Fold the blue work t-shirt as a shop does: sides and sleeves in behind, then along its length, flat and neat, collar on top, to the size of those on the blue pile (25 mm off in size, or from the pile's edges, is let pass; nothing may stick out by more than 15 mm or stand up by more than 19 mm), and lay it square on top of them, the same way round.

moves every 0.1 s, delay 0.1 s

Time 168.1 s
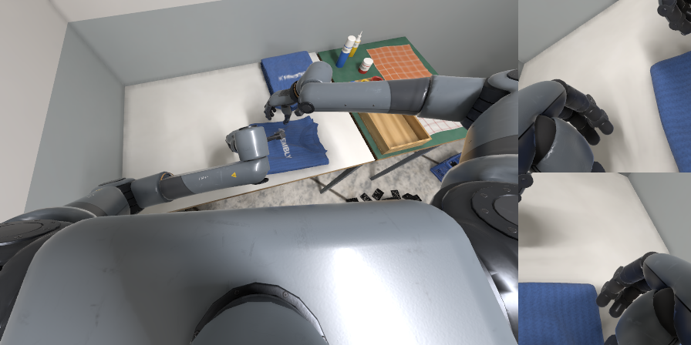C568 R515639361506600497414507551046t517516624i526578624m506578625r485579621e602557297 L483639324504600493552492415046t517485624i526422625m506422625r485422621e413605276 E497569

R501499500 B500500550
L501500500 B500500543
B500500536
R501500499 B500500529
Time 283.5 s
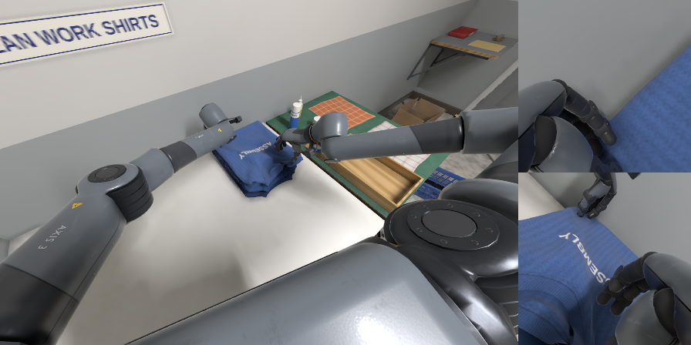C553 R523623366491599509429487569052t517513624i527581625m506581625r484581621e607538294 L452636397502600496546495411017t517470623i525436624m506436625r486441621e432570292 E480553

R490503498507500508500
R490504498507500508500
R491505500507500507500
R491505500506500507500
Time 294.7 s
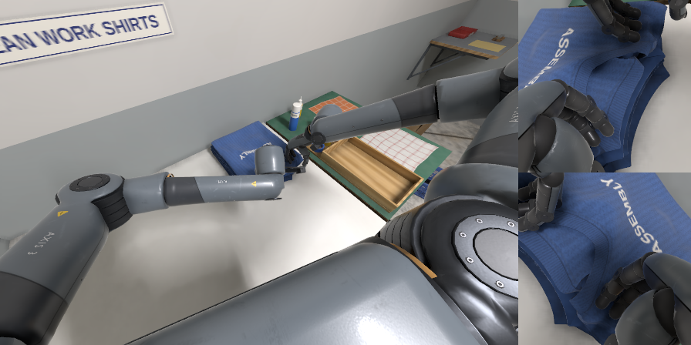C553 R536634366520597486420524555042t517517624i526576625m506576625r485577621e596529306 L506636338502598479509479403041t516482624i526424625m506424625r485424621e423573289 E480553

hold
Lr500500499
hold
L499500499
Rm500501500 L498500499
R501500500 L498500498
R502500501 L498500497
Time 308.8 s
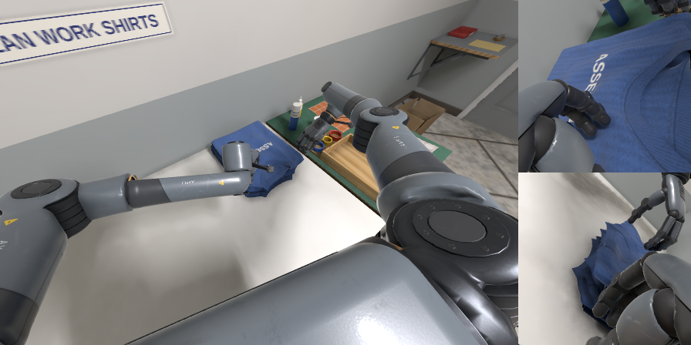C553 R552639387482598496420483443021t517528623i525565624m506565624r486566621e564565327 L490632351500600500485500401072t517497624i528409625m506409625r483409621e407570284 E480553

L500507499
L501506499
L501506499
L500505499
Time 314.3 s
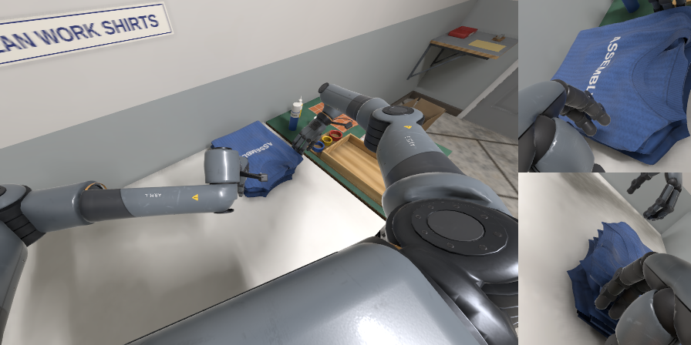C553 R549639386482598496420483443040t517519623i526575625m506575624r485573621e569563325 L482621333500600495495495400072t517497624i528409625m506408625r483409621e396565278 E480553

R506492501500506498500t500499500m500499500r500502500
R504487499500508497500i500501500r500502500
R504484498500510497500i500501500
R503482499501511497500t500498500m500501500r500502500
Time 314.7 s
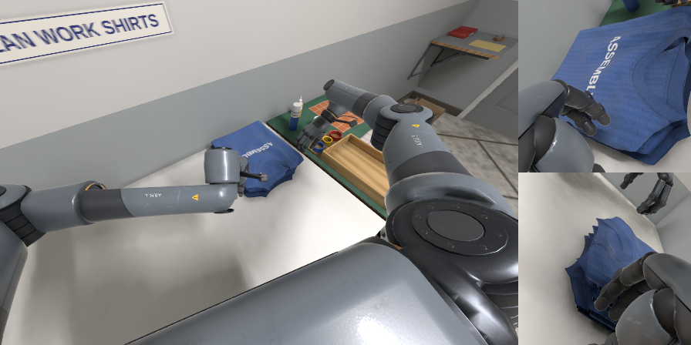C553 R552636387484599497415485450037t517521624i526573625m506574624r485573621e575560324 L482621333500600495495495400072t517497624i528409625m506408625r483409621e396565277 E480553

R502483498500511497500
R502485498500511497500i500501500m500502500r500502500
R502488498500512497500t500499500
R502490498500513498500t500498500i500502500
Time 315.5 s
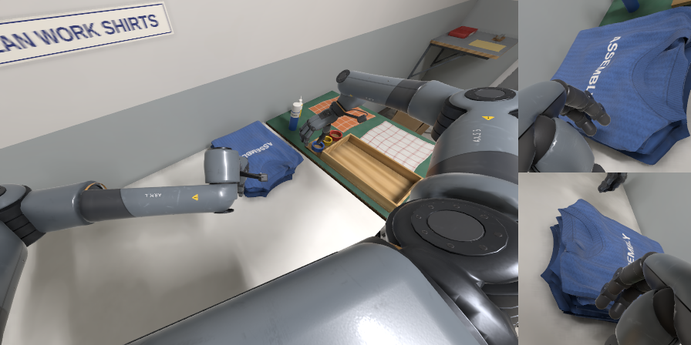C553 R554625386493600500402493484042t517517623i526576625m506576624r485576621e593547312 L482621333500600495495495400072t517497624i528409625m506408625r483409621e396565277 E480553

R501493496500514498500i500501500m500501500r500501500
R501493496500514497500t500498500i500502500m500502500r500502500
R501493496499513497500
R500494495499513498500
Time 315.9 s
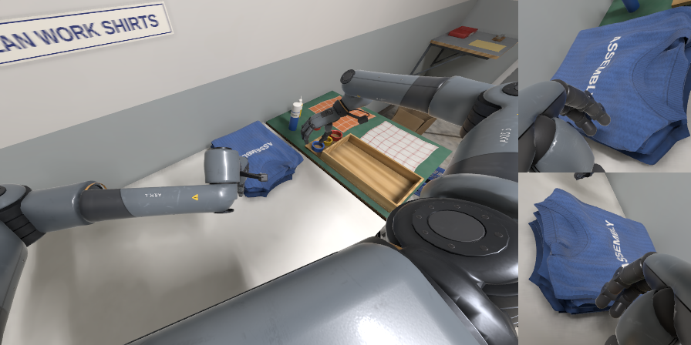C553 R554622384497600500400497505044t517516623i526577625m506577624r485577621e598542307 L482621333500600495495495400072t517497624i528409625m506408625r483409621e396565277 E480553

R500495495499513498500
R500495495499513497500t500499500i500501500m500501500r500501500
R500495495500512497500
R499496495500512498500t500498500i500501500m500501500r500502500
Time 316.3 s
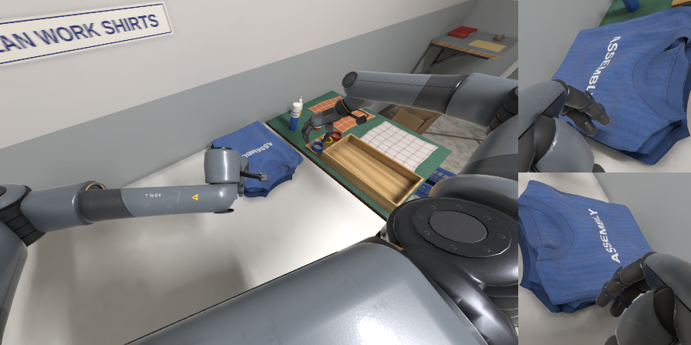C553 R555619382501600498403501524047t516515623i526578625m506579624r485579621e602538302 L482621333500600495495495400072t517497624i528409625m506408625r483409621e396565277 E480553

R499497495499511498500i500501500m500501500r500501500
R499497495499510498500i500501500m500501500r500501500
R498498495500510498500i500501500
R499499496500510498500i500501500m500501500r500501500
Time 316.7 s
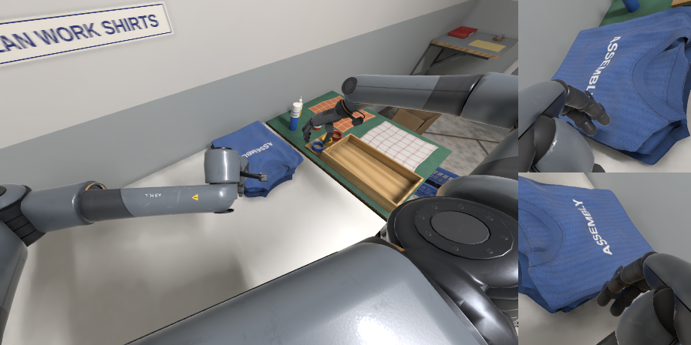C553 R554618380504600497408505540050t516514623i527579625m506580624r484580621e604535297 L482621333500600495495495400072t517497624i528409625m506408625r483409621e396565277 E480553

R499499496499509498500
R499499496500508498500t500499500i500501500
R498500496500507498500
R498500497500506499500
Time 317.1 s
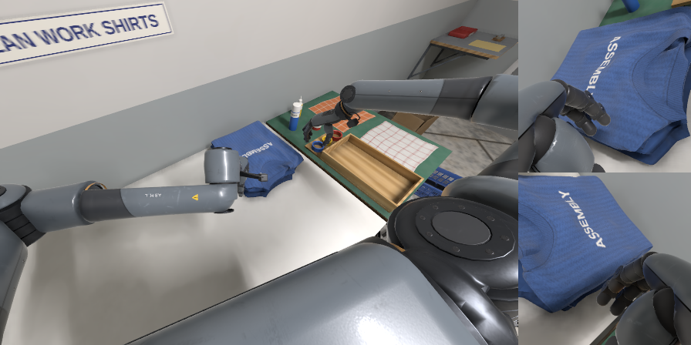C553 R554618378506600496415508552051t516513623i527580625m506581624r484581621e605533294 L482621333500600495495495400072t517497624i528409625m506408625r483409621e396565277 E480553

R499499498
hold
hold
hold
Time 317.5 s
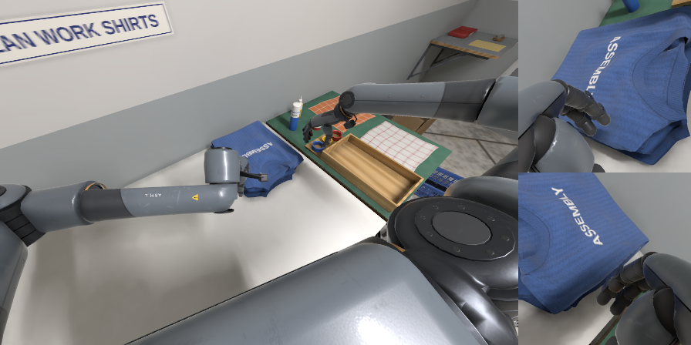C553 R553617377507600495418508557051t516513623i527581625m506581624r484581621e606533293 L482621333500600495495495400072t517497624i528409625m506408625r483409621e396565277 E480553

R501500497t500498500i500502500m500502500r500502500 L500500497500499500500t500502500i500499500m500499500r500499500
R501500494500501500500t500497500i500503500m500503500r500503500 L501499494t500503500i500497500m500497500r500497500
R501499491t500496500i500504500m500504500r500504500 L503498492499498500500
R502499490500501500500t501498500i500502500m500502500r500502500 L504497490499498500500t500503500i500497500m500497500r500497500
R502499489500501500500t501496500i500504500m500504500r500504500 L504497489499498500500t500503500i500497500m500497500r500497500
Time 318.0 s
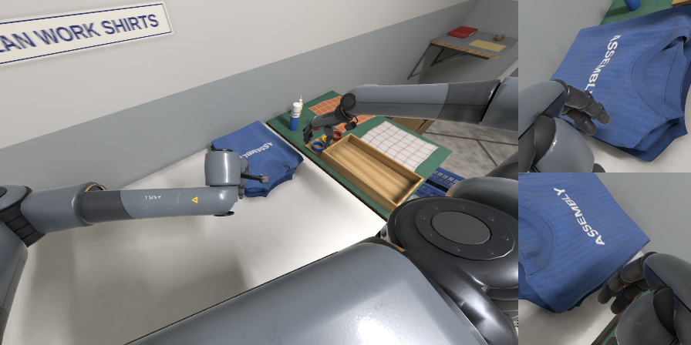C553 R554617375507600495419508557056t516510623i527583625m506583624r484583621e607532291 L483621331500600495497495400077t517500624i528406625m506406625r483406621e396565277 E480553

R502499488500502500500t500498500i500502500m500502500r500502500 L504498489500498500500t500504500i500497500m500497500r500497500
R502499488t500494500i501505500m500506500r499506500 L504498488500498501500t500503500i500497500m500496500r500496500
R502499487499501500500t500498500i500501500m500502500r500502500 L504498488499498500500t500503500i500497500
R502499488499501500500t500494500i501506500m500506500r499506500 L504497489499498500500t500503500i500497500m500497500r500497500
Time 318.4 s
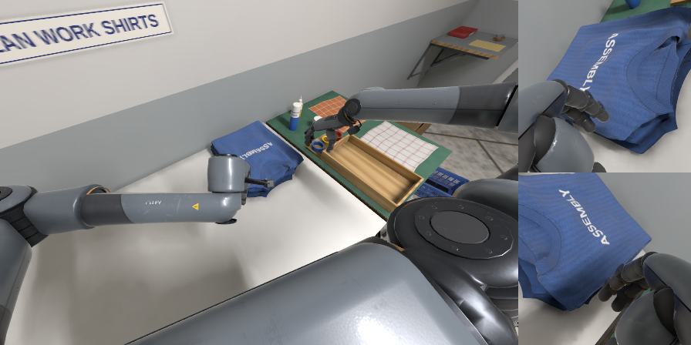C553 R555617370507600495420508559063t517507624i527587625m506587624r484587621e608530287 L484620326500600494500494400085t517504624i528403625m506403625r483403621e397566278 E480553

R502499490500502500500t500498500i500502500m500502500r500502500 L503497490500498500500t500503500i500497500m500497500r500497500
R501499492t500495500i500505500m500505500r500505500 L503498491500498500500
R501500493 L503499493m500498500
R501500495t500497500 L501499496
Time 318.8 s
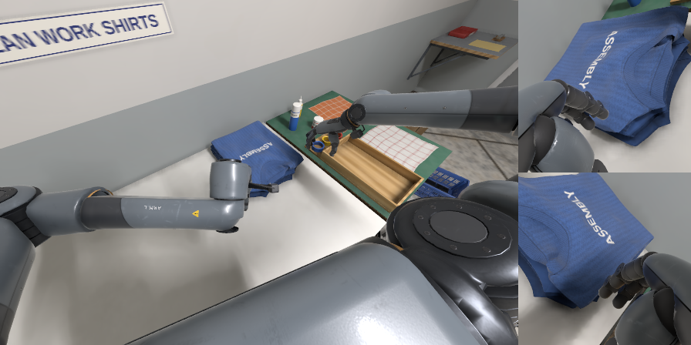C553 R555617366507600495421508561072t517503624i528591625m506591624r483592621e609528283 L486619321501600494503494400092t516507624i529399625m506399625r483399621e397567278 E480553

L500500499
hold
hold
R501498499500501500500t500499500i500502500m500501500r500501500 L494499499500499500500t500501500i500499500r500499500
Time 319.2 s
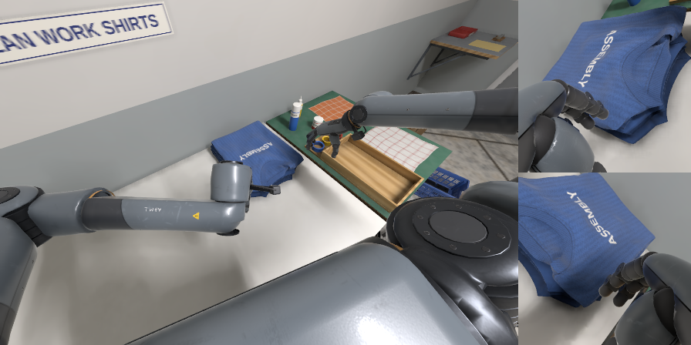C553 R556617365507600495421508561078t517500624i528593625m506594624r483594621e609528282 L486619320501600493503493400093t516508623i529399625m506398625r483399621e398567278 E480553

R503496497500502500500t500497500i500503500m500503500r500502500 L488498499500498500500m500499500r500498500
R505495495501502501500r500503500 L483497498500497500500e488492492
R506494493501502501500i500502500 L480496498500497500500t501501500i500499500m500498500e485492489
R507494493501503501500t500498500i500502500m500502500r500503500 L477496498500497500500
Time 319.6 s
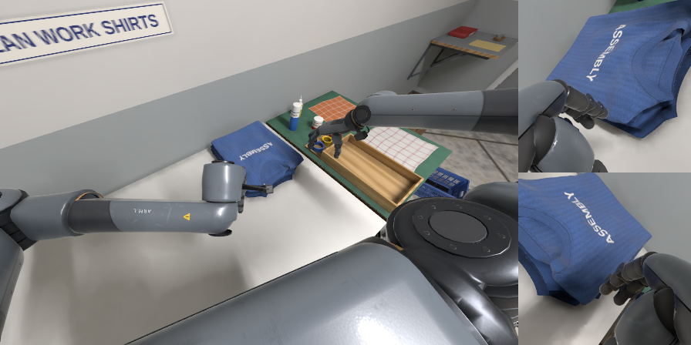C553 R557615363506600495423507563083t516497624i528596625m506596624r483596621e610527280 L481618320501600494507493400095t516509623i529397625m506397625r482397622e394566276 E480553

R507493493501503501500t500498500i500503500m500503500 L475496498500496500500t500502500m500498500r500499499
R508493492501503501500t500497500i500503500m500504500r500503500e503497484 L474496498500496500500
R508492492501503502500m500502500e504498482 L473495498500496500500i500498499r500498500
R508492492501503502500t501496500i500503500m500503500r500504500 L472495497499496501500t500501500m500499500
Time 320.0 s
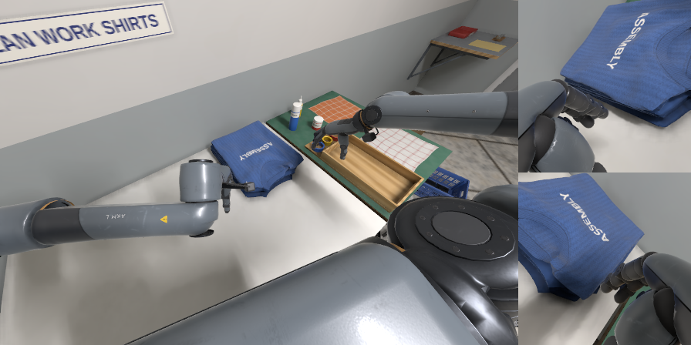C553 R561612360504600497425505566089t516494623i528600625m506600624r483599621e611524274 L470616319501600494512494401096t517510623i529398625m506396625r482396621e387564269 E480553

R509492492501503501500t501498500 L472496498499496501500
R509493492501503501500t500497499i500503499m500504500r500504500 L473496498500496500500t500501500i500496499m500499500r500499500
R508493492501503501500i500501500r500502500 L475496498500496500500r500500499
R507493493501503501500t500497499i500503499m500504500r500503500 L477496498500496500500t500501500i501495499m500499500r500499500e488488482
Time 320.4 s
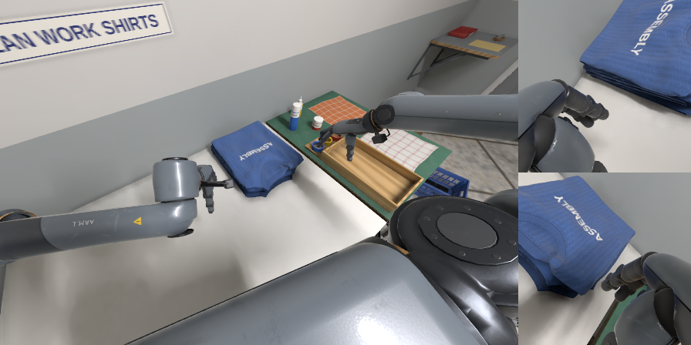C553 R564609357502600499428502570095t517491623i529602624m506603625r482603621e612523267 L458614318501600493518493402096t517511622i529398625m506395625r482394621e379561260 E480553

R506494494501503501500t500499500i500501500m500501500r500501500 L479496499500497500500t500501500i500496499m500498500r500499500e490490483
R506495495t500497499i500502499m500503500r500503500 L482497499500498500500e492491485
R504496496500501501500 L486498499500498500500e494494488
R502498498500501501500 L492498499
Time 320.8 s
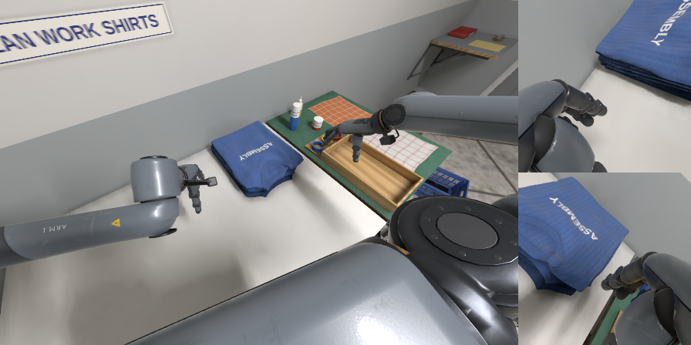C552 R567606354501600500431500572096t517488622i529603624m506606625r482606621e612522262 L450613318502600494522493403096t517512622i529395624m506393625r482393621e375557253 E480553

hold
L499500500
hold
hold
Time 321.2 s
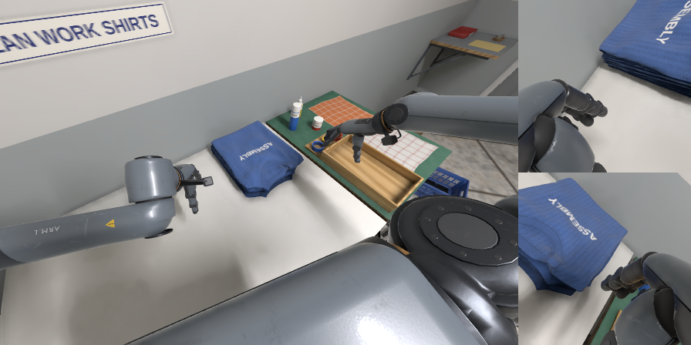C553 R567606354500600500431500573096t517487622i529603625m506607625r482607621e611522260 L448613318502600494523493403096t517512622i529395624m506393625r482393621e374556251 E480553

L500500500
hold
hold
hold
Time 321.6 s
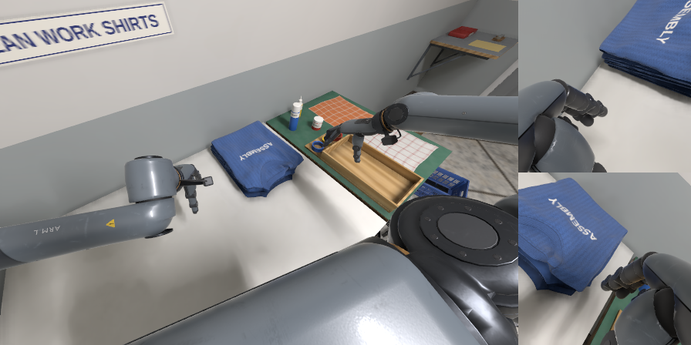C553 R567606354500600500431500573096t517487622i529603625m506607625r482607621e612522261 L448613318502600494523493403096t517512622i529395624m506393625r482393621e374556251 E480553

hold
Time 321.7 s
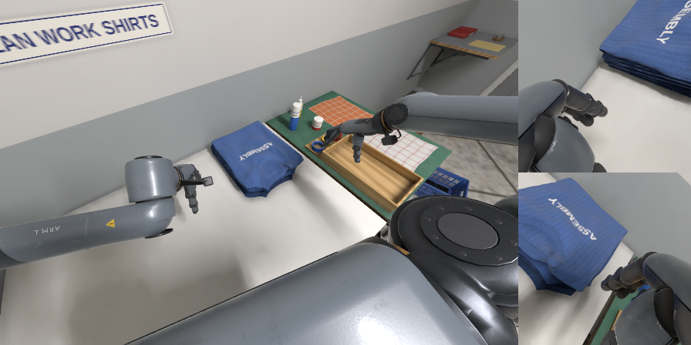C553 R567606354500600500431500573096t517487622i529603625m506607625r482607621e611522261 L448613318502600494523493403096t517512622i529395624m506393625r482393621e374556251 E480553

hold
hold
hold
hold
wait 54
done
